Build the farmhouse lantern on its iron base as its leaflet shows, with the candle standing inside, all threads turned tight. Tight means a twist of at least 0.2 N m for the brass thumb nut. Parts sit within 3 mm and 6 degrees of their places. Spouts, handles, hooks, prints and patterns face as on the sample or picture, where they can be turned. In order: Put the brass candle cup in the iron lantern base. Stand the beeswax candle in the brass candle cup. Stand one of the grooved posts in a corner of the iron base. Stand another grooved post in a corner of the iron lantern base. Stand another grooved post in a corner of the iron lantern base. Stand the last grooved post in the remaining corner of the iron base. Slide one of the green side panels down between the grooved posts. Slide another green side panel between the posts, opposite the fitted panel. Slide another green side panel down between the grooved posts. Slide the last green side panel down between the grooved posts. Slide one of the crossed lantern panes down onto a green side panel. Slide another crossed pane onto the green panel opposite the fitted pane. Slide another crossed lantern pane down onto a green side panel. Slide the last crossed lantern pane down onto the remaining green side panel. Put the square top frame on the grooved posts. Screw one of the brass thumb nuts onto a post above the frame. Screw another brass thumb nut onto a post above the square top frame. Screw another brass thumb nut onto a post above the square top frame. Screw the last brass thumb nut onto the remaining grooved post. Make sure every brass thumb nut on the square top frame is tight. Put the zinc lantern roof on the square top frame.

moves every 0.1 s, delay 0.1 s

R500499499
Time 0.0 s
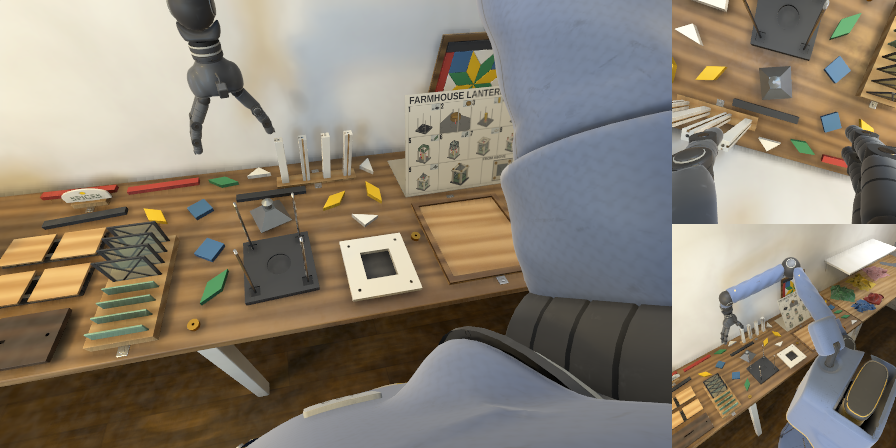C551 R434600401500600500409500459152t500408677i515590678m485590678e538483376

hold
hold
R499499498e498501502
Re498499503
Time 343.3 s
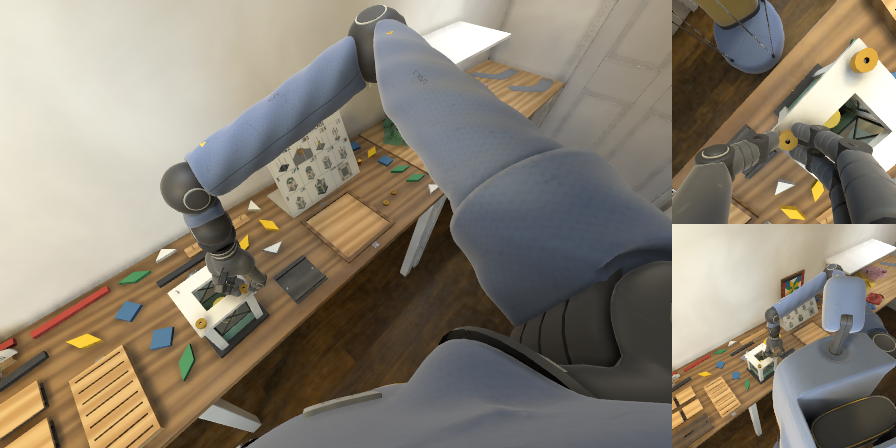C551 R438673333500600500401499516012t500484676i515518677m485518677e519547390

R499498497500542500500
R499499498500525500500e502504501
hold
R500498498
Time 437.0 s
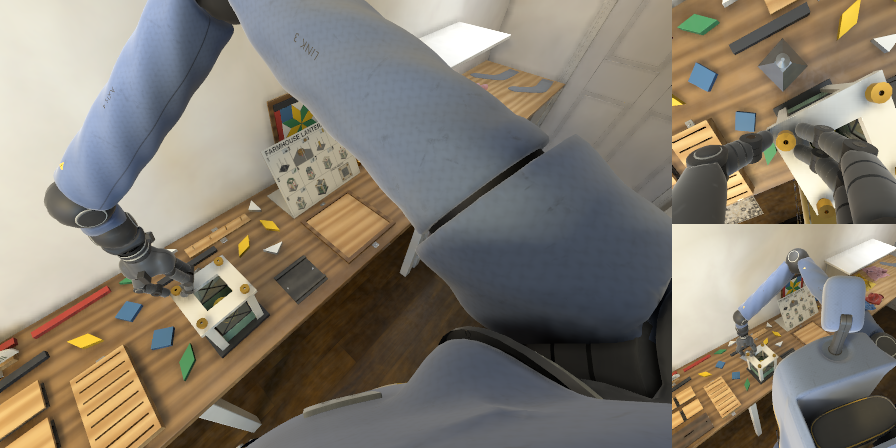C551 R390673331500600500593499537027t500474677i515524678m485524678e466513358

R500499498499448500500e487481480
R501499499500448500500
R501498498500449500500
R501498499500449500500
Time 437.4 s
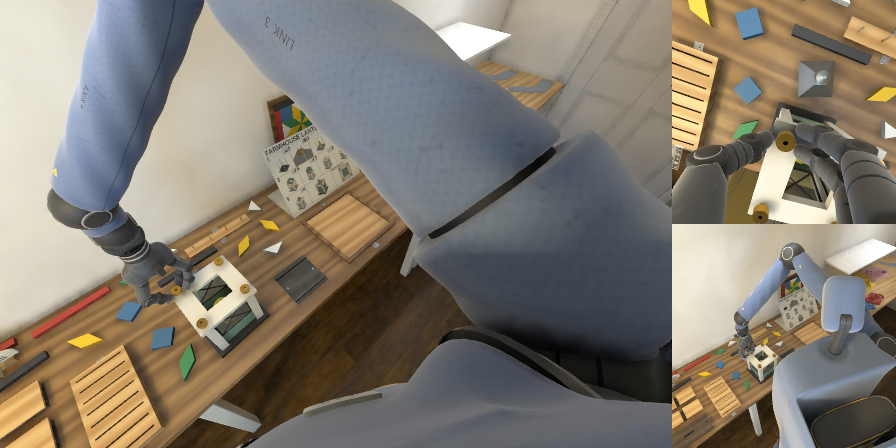C551 R391673331500600500539500592027t500474677i515524678m485524678e461503349

R501499499500451500500
R501501499500455500500
R501502500500459500500e495500494
R501501500500474500500
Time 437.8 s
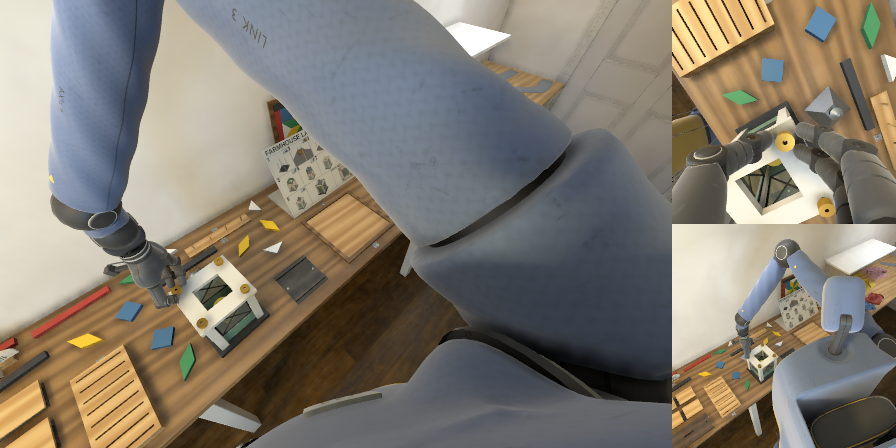C551 R391674331500600500467500594027t500475677i515524678m485524678e455497340

hold
R501500500500499500500e500505504
Re501505505
hold
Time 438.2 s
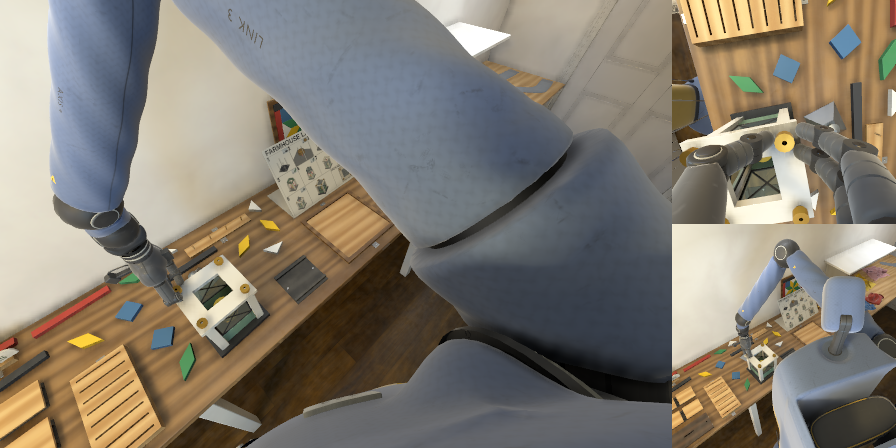C551 R391674331500600500446500584026t500475676i515524678m485524678e455497340

Rt500503500i500497500m500497500
R501499498t500504500i500495500m500496500e502505505
R501498498501502500500t500505500m500495500e505507509
R501498498500503500500t500505500i500495500m500495500e506509512
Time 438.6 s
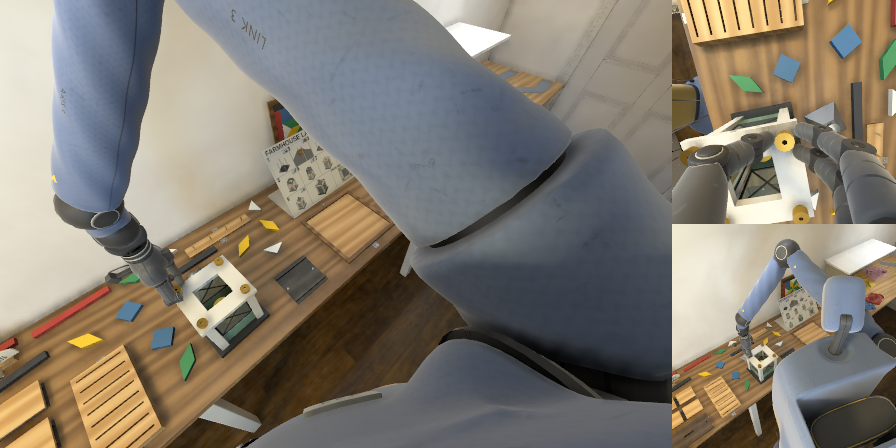C551 R391674331500600500446500584024t500476676i515523678m485522678e456497341

R501499498500505500500t500504499i500497499m500498499e508511515
R500499499500515500500t500513494i500491496m500491496e516524528
R500499499500527500500t500516492i500489495m500489495e525538541
R500499499501539500500m500488495e522538536
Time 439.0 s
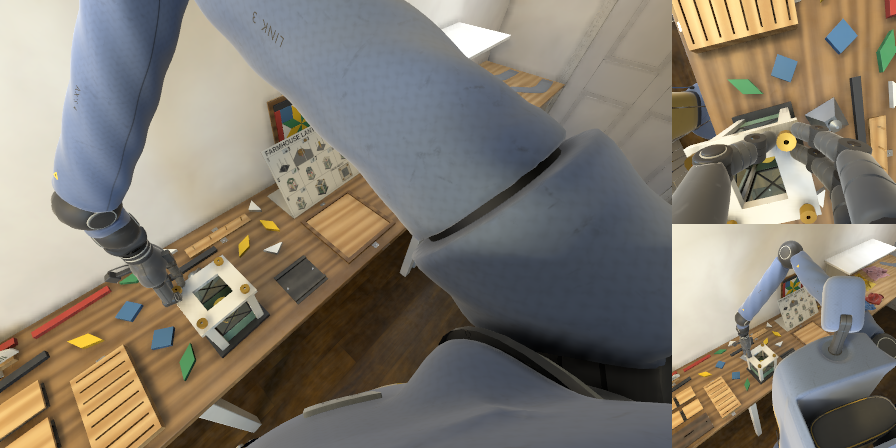C551 R391673331500600500456500590015t500481676i515517677m485519677e461503349

R499498499501547500500t500519491i500487495m500485494
R499498499500550500500t500521490i500486495m500484494
R499498499500550500500t500522489i500485494m500483493
R499498499501551500500t500523489i500484494m500483493
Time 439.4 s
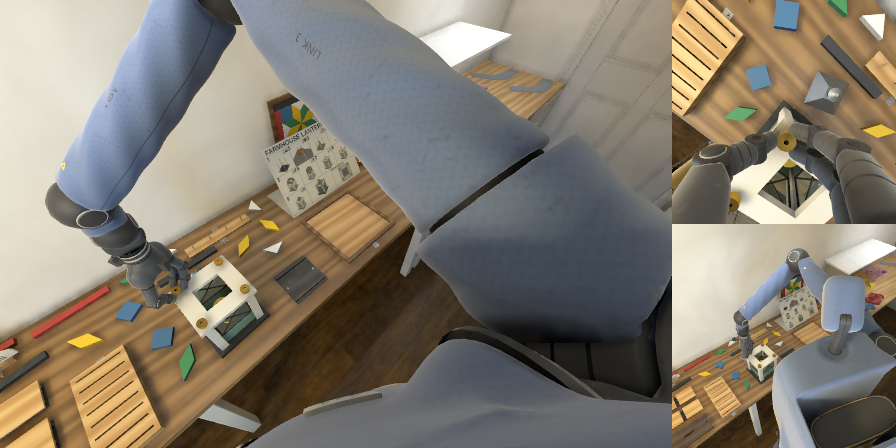C551 R391674330500600500521500598012t500482675i515516676m485517677e469516361

R499498499501551500500i500485494
R500498500500550500500t500522490e508523511
R500498500500550500500
R500498500501551500500
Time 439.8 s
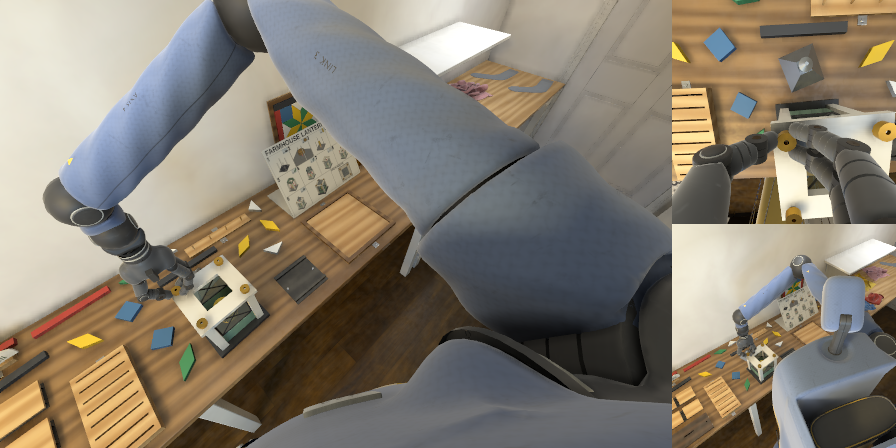C551 R390674331500600500583500555012t500482675i515515676m485517677e473527367

R500498500501551500500
R501498500500550500500t500521491i500486495m500484494e508521508
R501498499500549500500e505514505
R501498499501545500500t500520491i500487495m500485494e504512504
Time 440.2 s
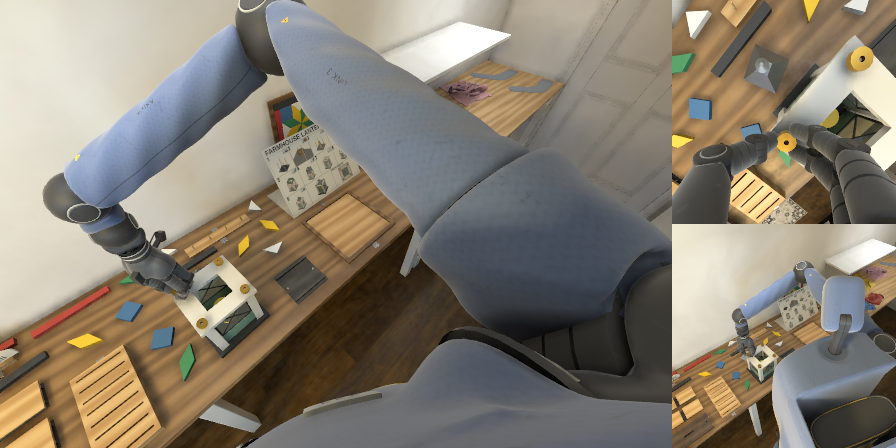C551 R390673331500600500598500481012t500482675i515515676m485517677e477536371

R501499499501542500500e504515504
R501499499500544500500t500519492i500489496m500486495
R501499499500546500500t500518492m500487495
R501498499501548500500t500517492e506517505
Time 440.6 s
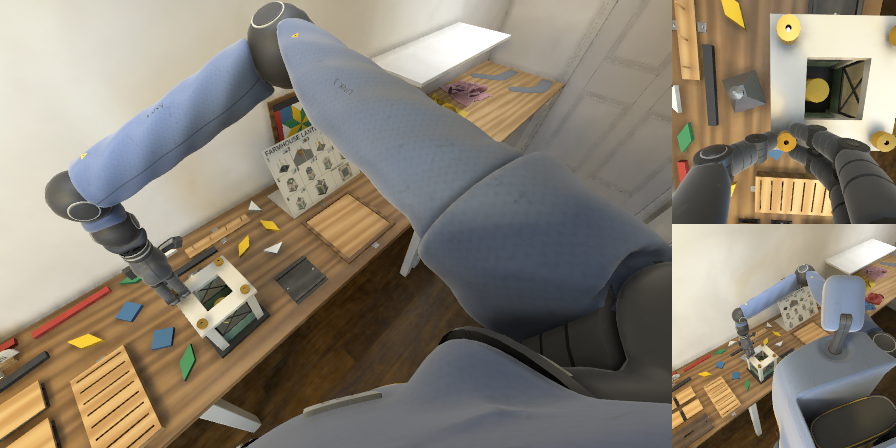C551 R391674332500600500564500423012t500482676i515515677m485517677e480543374

R501499498501549500500t500517493i500490496m500487495
R501499498501548500500t500516493
R501498498500548500500m500488495
R501499498500548500500e506519503
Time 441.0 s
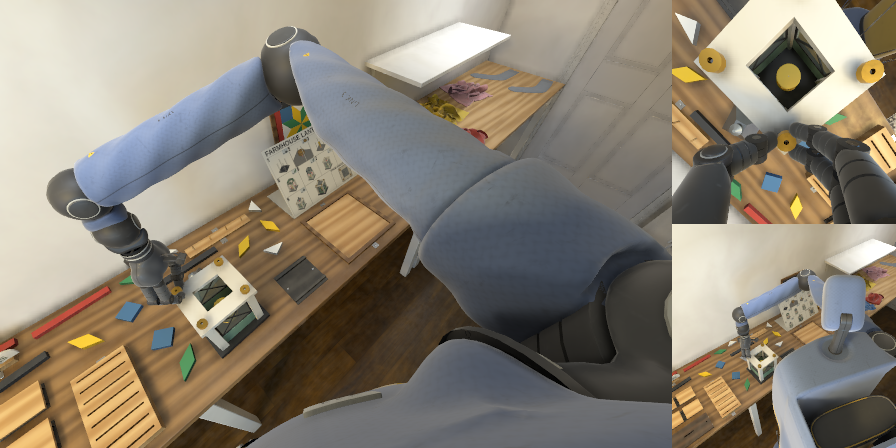C551 R391674332500600500496500400012t500482676i515516677m485517677e482552375

R501499498501549500500
R501498498501549500500
R501499497500548500500e504515501
R501499497500548500500
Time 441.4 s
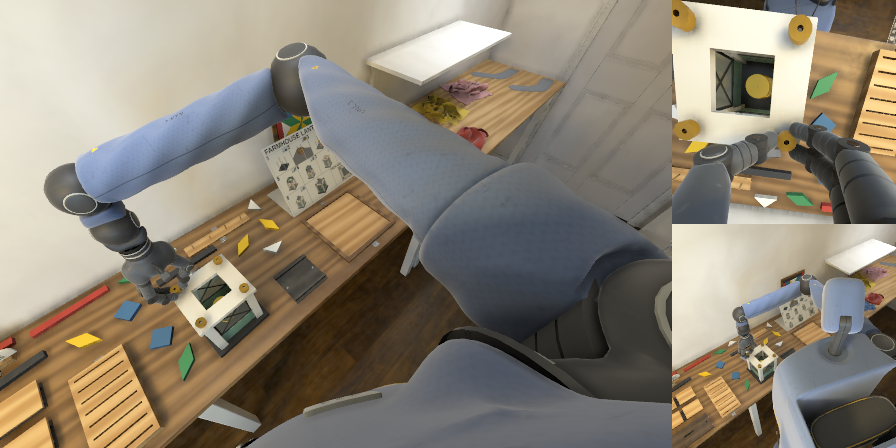C551 R391672332500600500436500423012t500482675i515516677m485517677e485558377

R500499497501549500500
R500498497501547500500
R500498497500545500500e498501499
R500499497500544500500t500517493i500488496m500486495e496491499
